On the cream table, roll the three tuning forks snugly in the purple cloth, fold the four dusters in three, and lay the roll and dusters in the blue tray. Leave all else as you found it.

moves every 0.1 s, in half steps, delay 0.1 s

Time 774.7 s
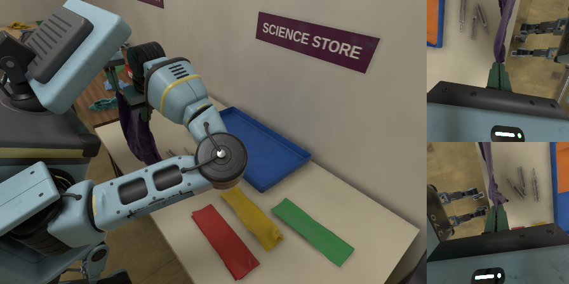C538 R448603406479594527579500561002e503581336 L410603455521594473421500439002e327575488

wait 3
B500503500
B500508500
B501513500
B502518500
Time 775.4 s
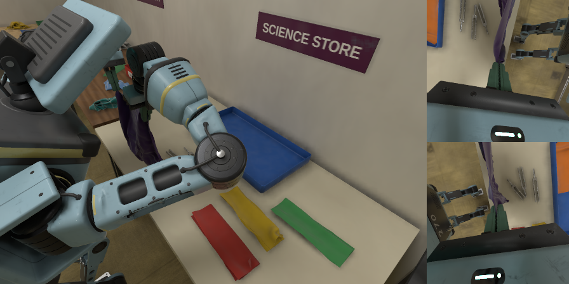C538 R447603407479594527579500561002e501581338 L408603456521594473421500439002e326575490

B502524500
B502528500
B502531500
R498500501 B502533500
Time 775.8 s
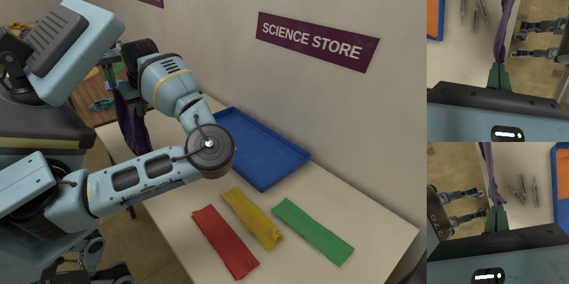C538 R440603416479594527579500561002e494581347 L402603465521594473421500439002e319575499

B502535500
B502536500
B502537500
B502536500
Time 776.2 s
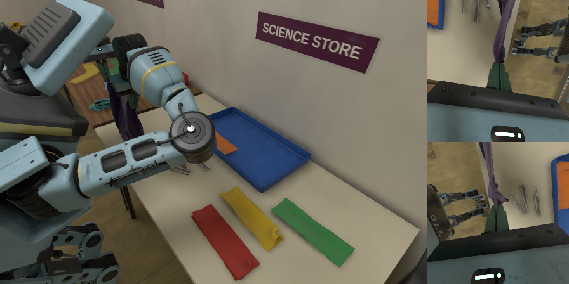C538 R431603428479594527579500561002e485581360 L393603477521594473421500439002e309575512

B502535500
B502532500
B502529500
B502525501
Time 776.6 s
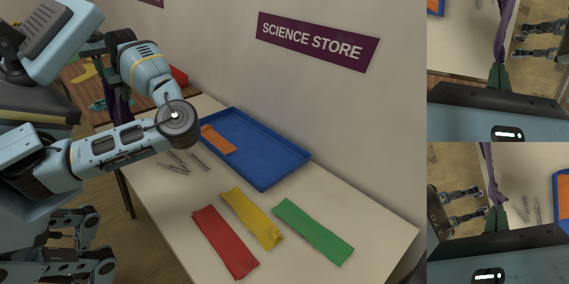C538 R421603441479594527579500561002e476581371 L383603490521594473421500439002e301575523

B501520501
B501515500
B501510499
hold
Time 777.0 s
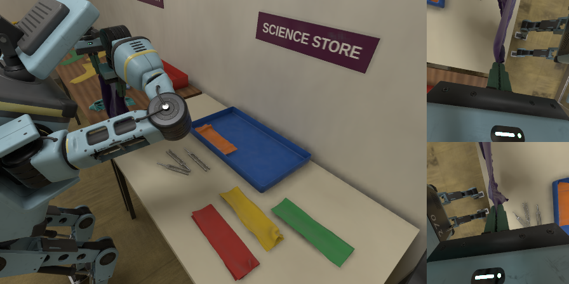C538 R417603446479594527579500561002e472581377 L378603495521594473421500439002e296575528

hold
hold
hold
hold
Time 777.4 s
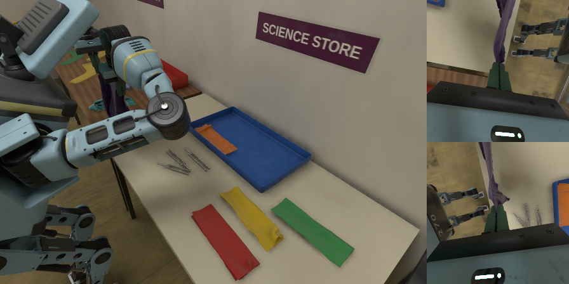C538 R417603446479594527579500561002e472581376 L379603495521594473421500439002e296575528

hold
hold
hold
hold
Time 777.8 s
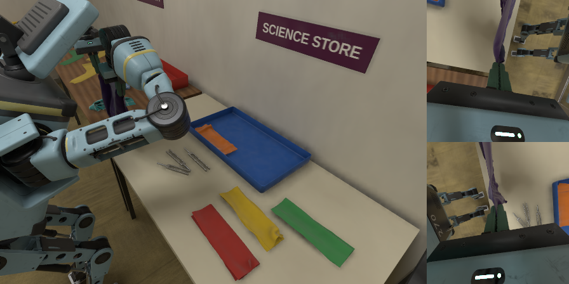C538 R417603447479594527579500561002e472581377 L378603496521594473421500439002e296575528

hold
hold
hold
hold
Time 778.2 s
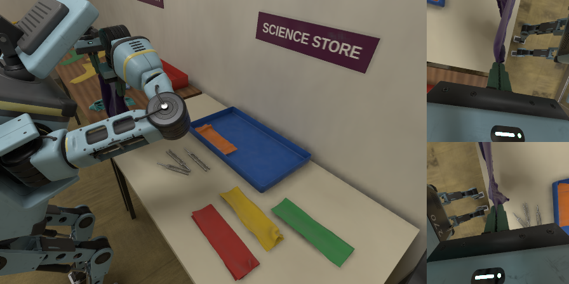C538 R417603447479594527579500561002e472581377 L378603496521594473421500439002e296575528

R486506491 L486506491
R471514481 L471514481
R463524476 L463524476
R461530476 L462530478
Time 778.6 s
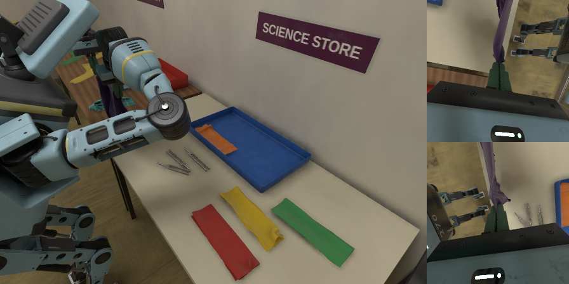C538 R413605444480594527579499561002e472582377 L375605493521594473421500439002e292578528

R466536479 L467534481
R475538484 L475538484
R486542491 L486544492
R497546497 L496548500
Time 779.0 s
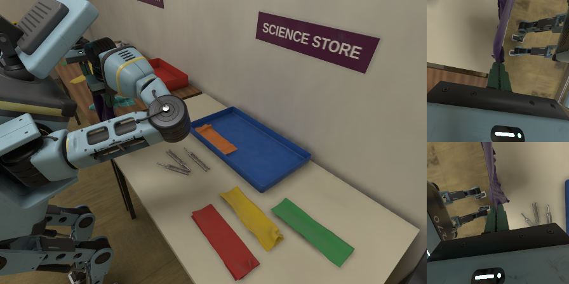C538 R406612440480594527579499561002e472585377 L368613489521594473421500439002e286582528

R506552504 L506552504e496514501
R512556510e507530491 L512554508e499512503
R518552513 L518550513
R524546517 L522546517
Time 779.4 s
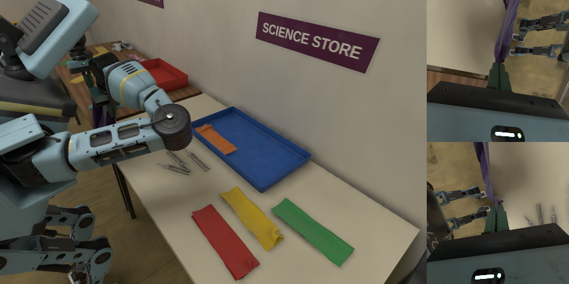C538 R408625442479594527579500561002e474592376 L370625491521594473421500439002e287585529

R530540523 L528542523
R533540526 L533540526
R537538529 L537538529
R537536531 L537536531
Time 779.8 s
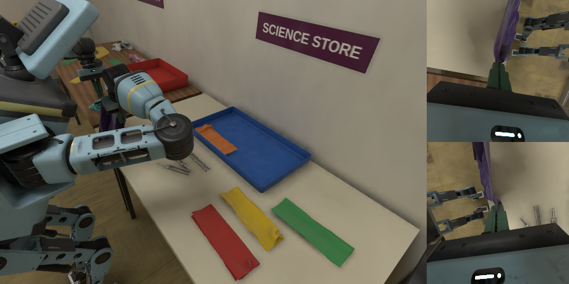C538 R414633446479594527579500561002e474598375 L376633495520594473421500439002e292588531

R537536529 L537536531
R537536529 L537536529e528504506
R539536528498500501500 L537536529501498502500e534502506
R537538529496500501500 L537536529500498504500e541504506
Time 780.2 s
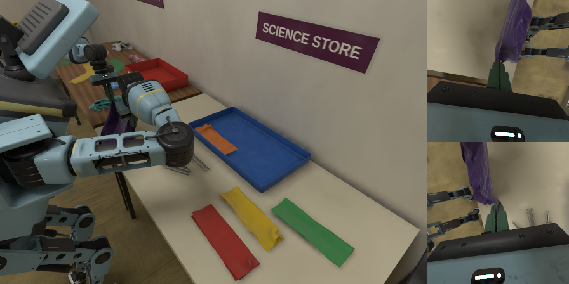C538 R422641453479594527579500561002e474603375 L384641502520594473421500439002e299589532

R537538529495500504500 L537538529498500507500e545510506
R537536529491498505500 L537538529499500509500e549508505
R537534529489498504500 L537536529498500511500e555506504
R537534529489500504500 L537534529498500511500e556504500
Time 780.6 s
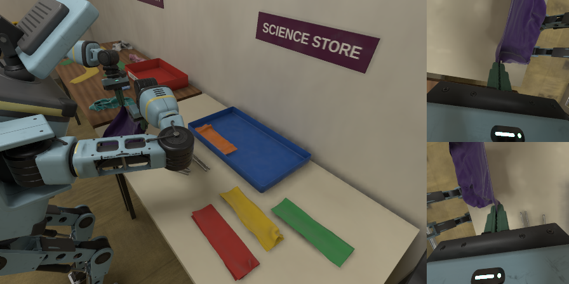C538 R431650460475595520578507562002e473607378 L393650508513595471421493439002e310591533

R534534528489500504500 L534534528498500511500e553508499
R535532525489500504500 L534530528500500511500
R533532526491500504500 L534532528500500511500
R536530527491500504500 L536532527500500511500
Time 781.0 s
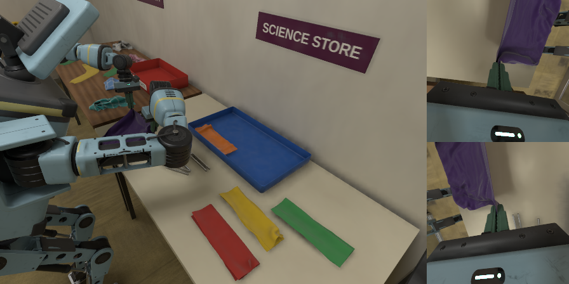C538 R438656465472595513578515561002e471610384 L400656514506595470422486440002e322593532

R537532529491500504500 L536532527500500511500
R535532529491498504500e482504537 L536530527500500511500
R533530526491498504500 L534528528500502511500
R531524525491500504500 L531526525499502509500
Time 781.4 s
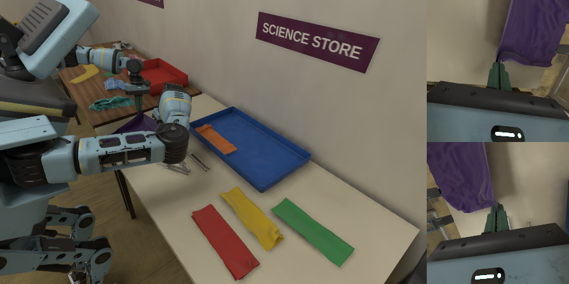C538 R445663471469595506577521560002e467612392 L407663519498595469423479440002e335597530

R524522519493500503500 L524524519498500507500
R518514514496500500500 L518516514500500506500
R511508506497500499500 L510508509
R503502503
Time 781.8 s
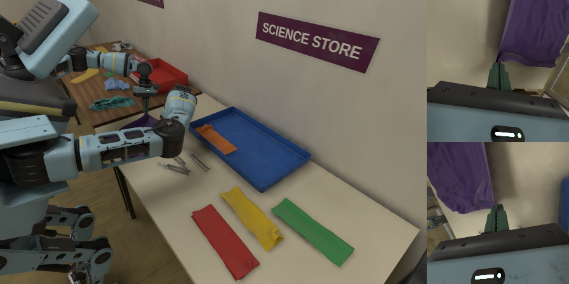C538 R450667474467595501576526559002e464613397 L412667523492594468424474441002e342600527

hold
hold
hold
hold
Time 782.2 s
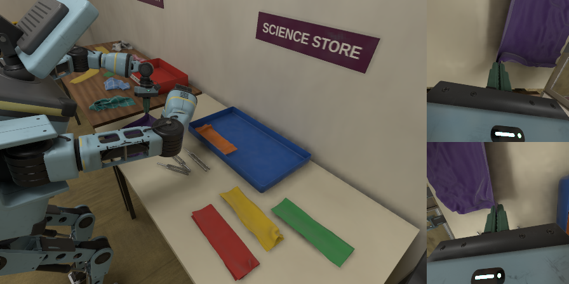C538 R450667474468595501576526559002e464613397 L412667523493595468424474441002e342600527

hold
R508506503499500498500 L508506503503500501500
R514514509497498497500 L514514509504500500500
R520522514496498495500 L520522514507502502500
R521524516497498493500 L524522517509502501500
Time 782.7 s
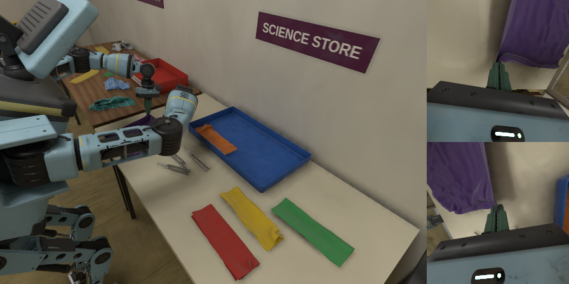C538 R454670477470595499577525559002e462613400 L415670526491596472423476441002e346601526

R521522516497498493500 L523522515509502501500
R521520516497498493500 L521520516509502501500
R521520516497498493500 L521520516507502502500e531504481
R521518516495498493500 L521518516507500502500
